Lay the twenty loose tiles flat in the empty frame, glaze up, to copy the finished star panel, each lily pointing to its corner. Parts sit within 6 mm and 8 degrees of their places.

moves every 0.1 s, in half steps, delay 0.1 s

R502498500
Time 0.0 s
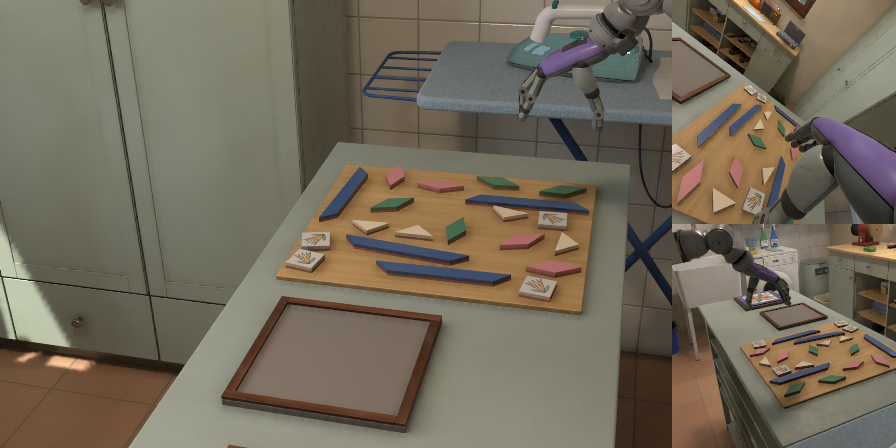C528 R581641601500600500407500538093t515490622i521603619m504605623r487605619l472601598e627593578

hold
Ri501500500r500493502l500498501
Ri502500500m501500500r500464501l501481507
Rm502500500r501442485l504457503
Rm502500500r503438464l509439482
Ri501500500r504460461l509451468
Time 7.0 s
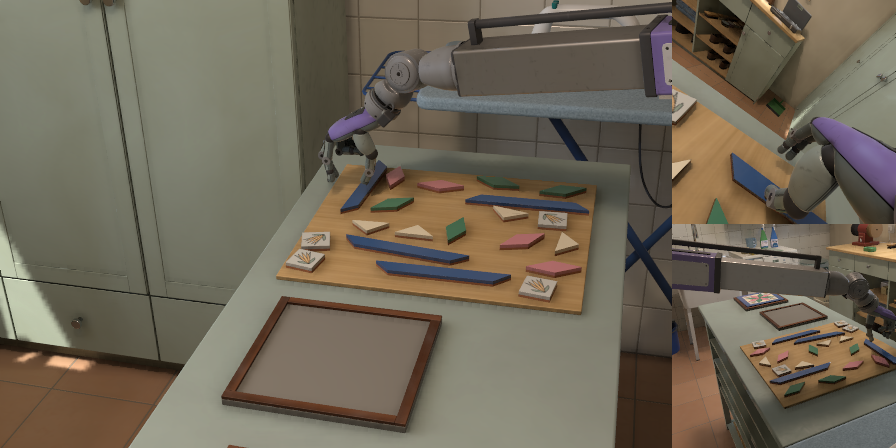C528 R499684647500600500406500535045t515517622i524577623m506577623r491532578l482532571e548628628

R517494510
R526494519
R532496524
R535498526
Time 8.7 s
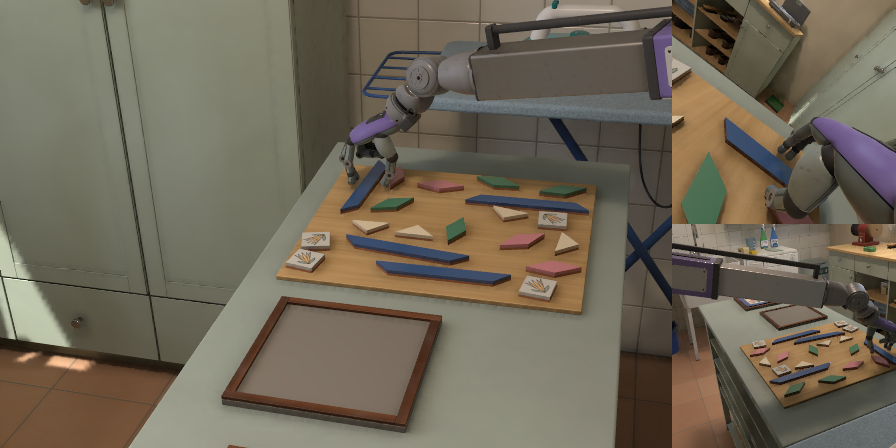C528 R508690655500600501406500535045t515517622i524577623m506577623r491532578l482532571e556634634

R502506500
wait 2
R502498498
R502496498t500502500i500498500m500499500
Rt500506500i500495500m500495500
Rt500509500i500492500m500492500
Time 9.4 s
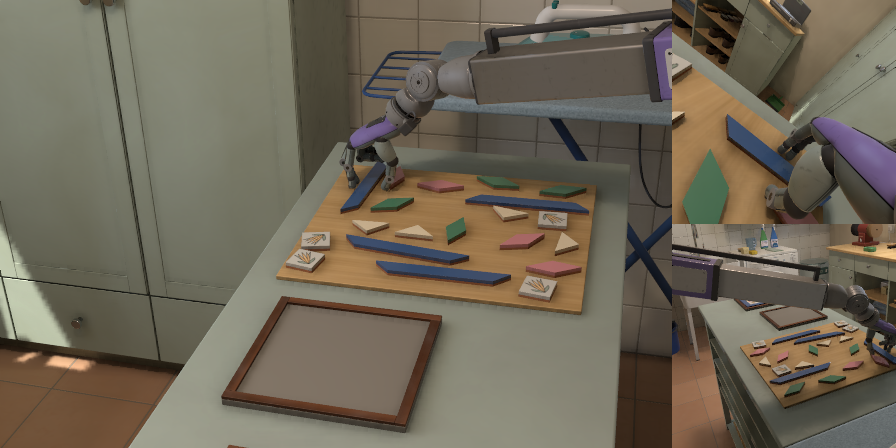C528 R508691654500600501406500535043t515518622i524577623m506576623r491532578l482532571e556634634

Rt500511500i500490500m500490500
Rt500511500i500489500m500489500
Rt500501500i500499500m500499500
Rt501506498i500497499m500497499r500499497l501500498
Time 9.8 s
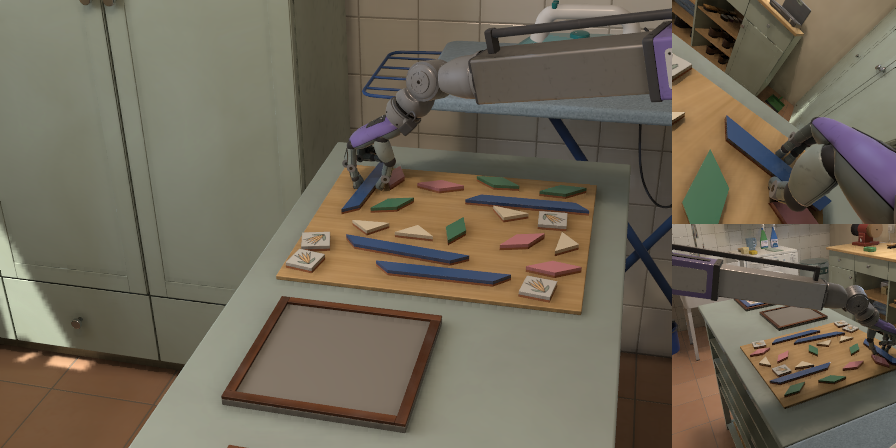C528 R508691654500600501406500535022t515529622i524566623m506566623r491532578l482532571e556634634

Rt501512495i499495498m500495497r500499496l501499496
Rt502514495i499493498m500493497r500499496l502499496
Rt501513496i499492499m500492498r500499496l502499496
Ri499492499r500499496l502500496
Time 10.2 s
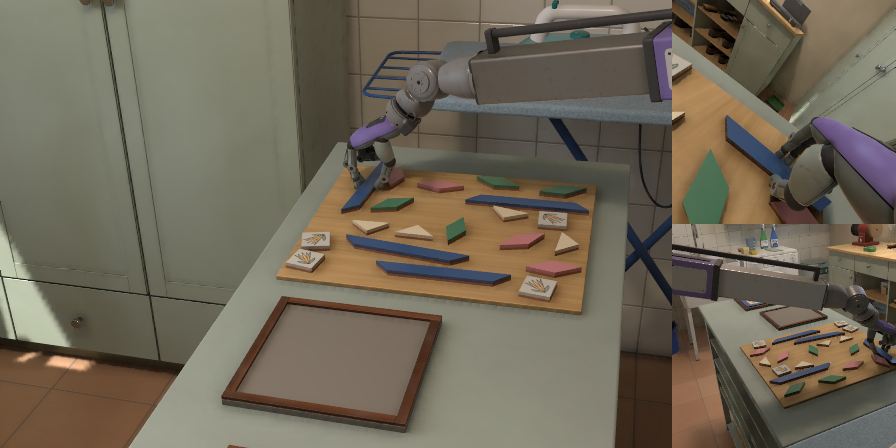C528 R508691654500600501406500535020t515531621i524566623m507566622r492531575l483531567e556634634

Rr500499496l501499496
Rr500499496l501499496
Rr500499496l500499496
R502490500
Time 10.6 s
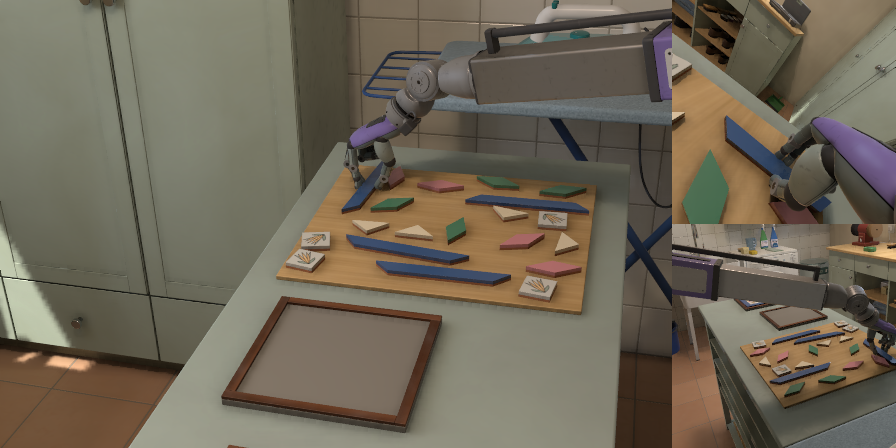C528 R508691654500600501406500535020t515530621i524565623m507565623r492529571l484530562e556634634

R502478500r500499496l500500498
R501466494r500499496l501501498
R496464481
R491466459r500500496l500501499
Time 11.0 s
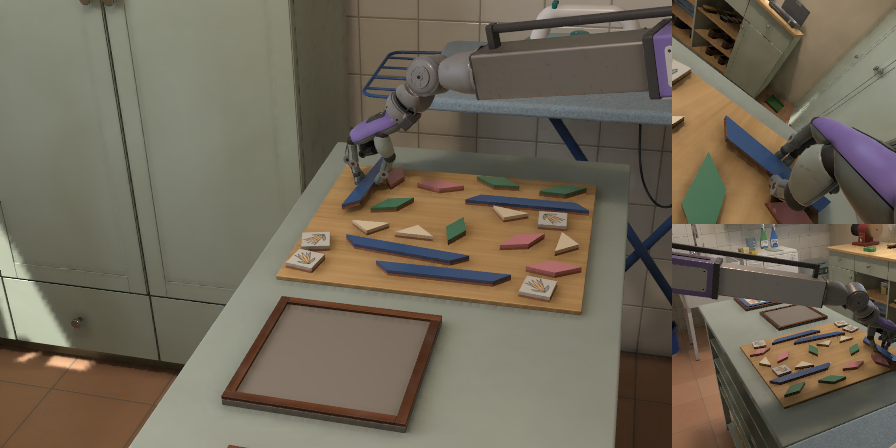C528 R508687654500600501406500535020t515530621i524565623m507565623r492528567l483530558e556630633

R483468434500498502500
R476472411502496502500
R471482398502496504500
R470492390
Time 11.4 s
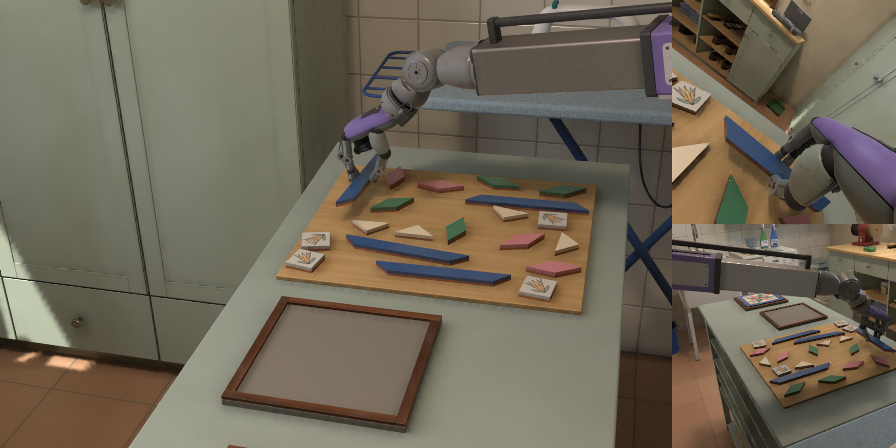C528 R504681640499600501406498533020t515530621i524565623m507565623r492528565l483531557e553626619

R470496388500498504500
R470496388502496504500
R470496388
R472498388500496502500
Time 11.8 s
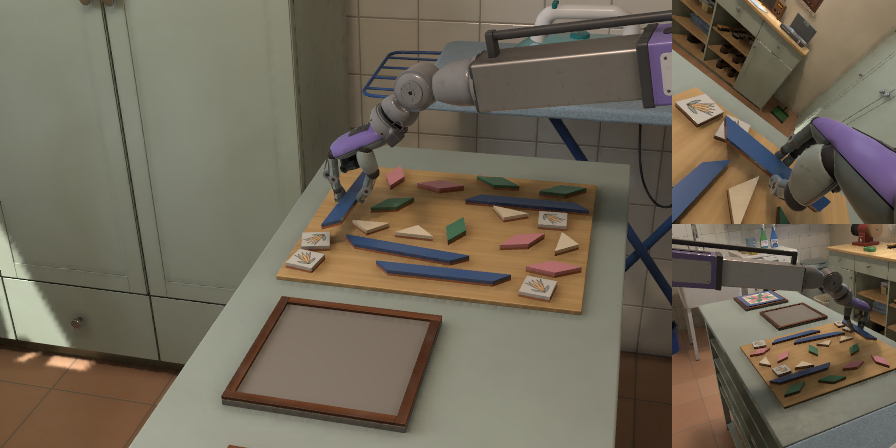C528 R498681618496600502405496531020t515530621i524565623m507565623r492528565l483531557e550627600

R470498388500496504500
R470498388
R470496388502498504500
R472496390502496504500
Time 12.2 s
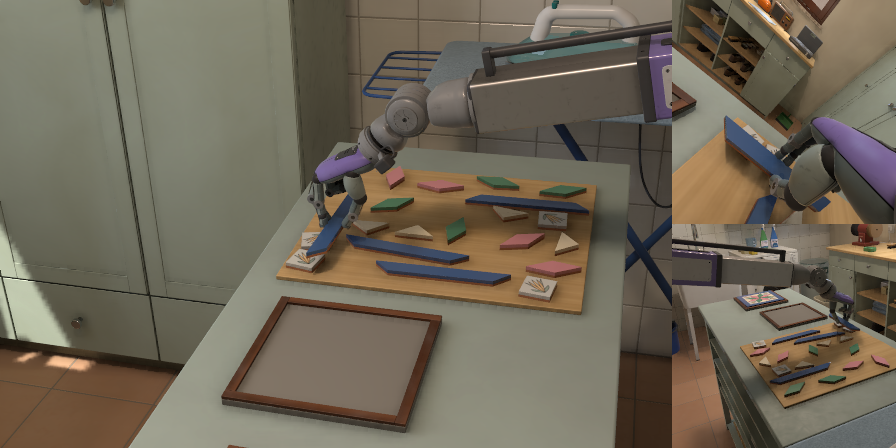C528 R492681596495600503405494530020t515530621i524565623m507565623r492528565l483531557e546627581

R470498388500496504500
R470498390500496504500
R470498388500496504500
R472496390500496504500
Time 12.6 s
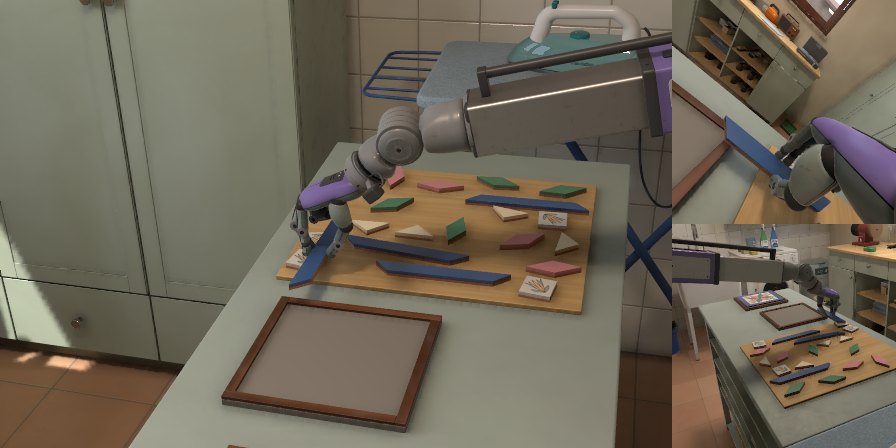C528 R486681574492600504404491527020t515530621i524565623m507565623r492528565l483531557e541628562

R472496390500496504500
R472496390
R470496388500498504500
R472502394500498504500
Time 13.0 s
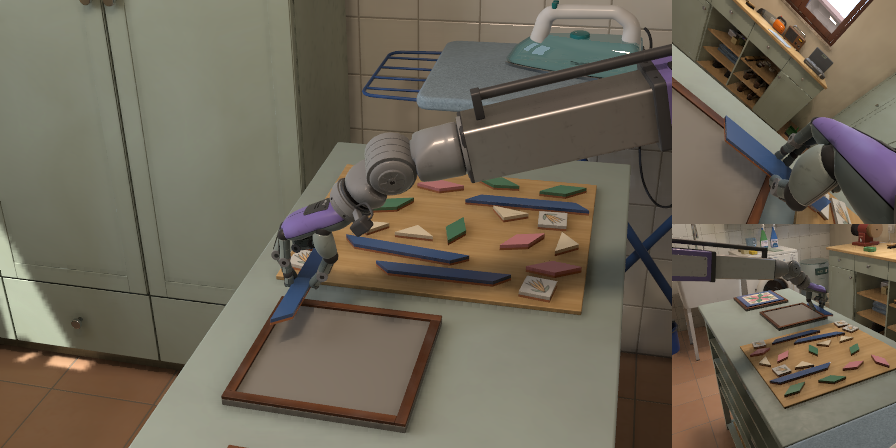C528 R480681552490599504404490525020t515530621i524565623m507565623r492528565l483531557e537628544

R477514405502496504500
R480520423
R486518446500498502500
R493508469
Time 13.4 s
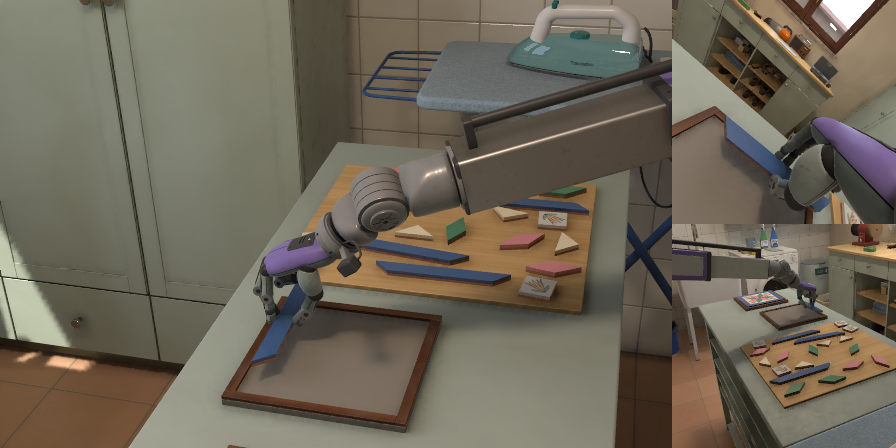C528 R475684534488599505404487524020t515530621i524565623m507565623r492528565l483531557e533632530

R499502488
hold
Rm499492496r500501498l501500500
hold
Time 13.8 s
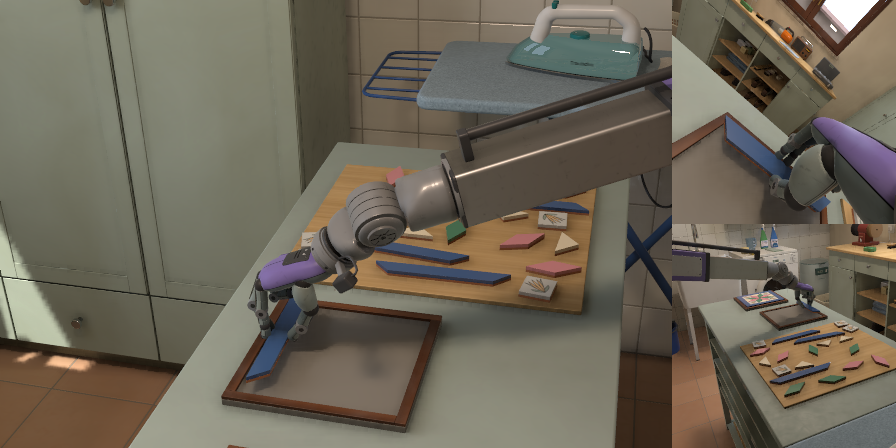C528 R474685531488599504404487523020t515530621i524565623m507565623r492528565l483531557e533633529

R500496502
R491496509500502502500
R482496514
R485502512
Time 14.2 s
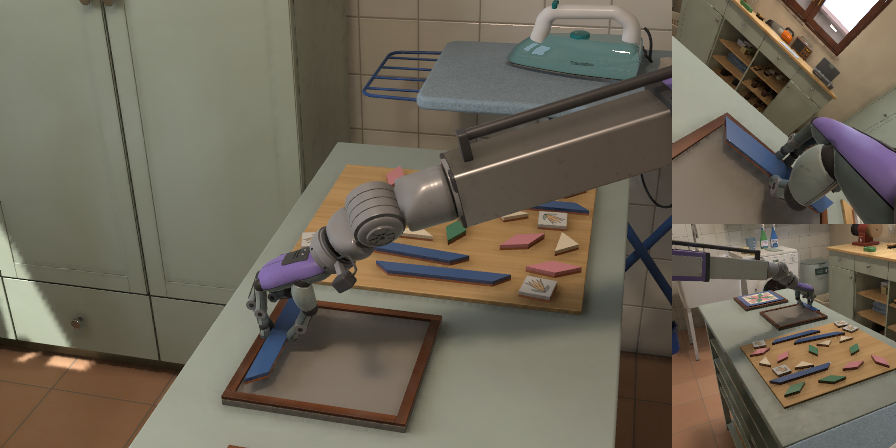C528 R473685532487599504404487524020t515530622i523565623m506565622r492529564l483531556e531633530

R493510505
R502516502m500493498
R504520500
hold
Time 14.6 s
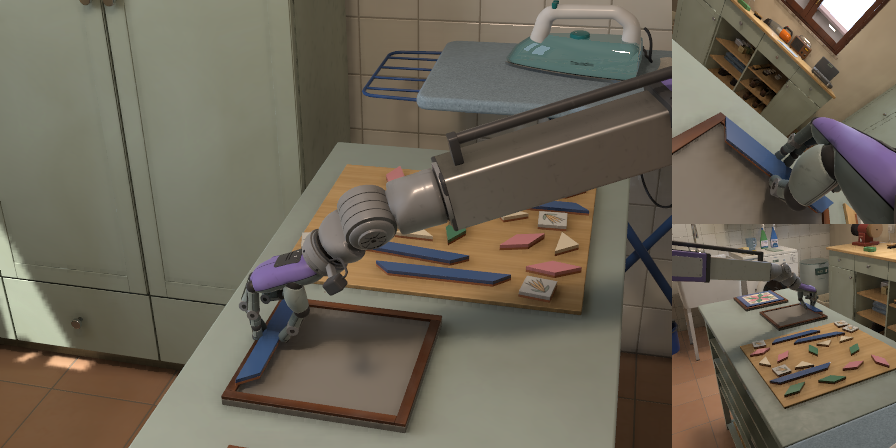C528 R471688533487599504404487524020t515530622i523565623m506565622r492529564l483531556e530636530

R502504500
hold
hold
Rt500507498i500497499m500496498r500500499
Rt499500500i500499500m500500499r500500499
